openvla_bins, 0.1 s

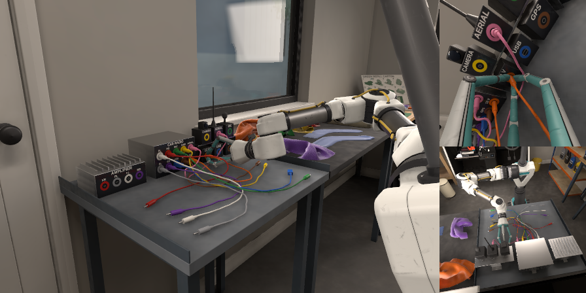R -40 40 1139, -70 13 71, 23 97 4, 3, tips 0 -13 195, 5 4 199, -2 5 199. Base. Camera 357, 0 -97 -26

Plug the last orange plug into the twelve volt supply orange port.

131 128 125 128 128 128 72 128 128 128 128 128 128 128 128 128 128 128 128
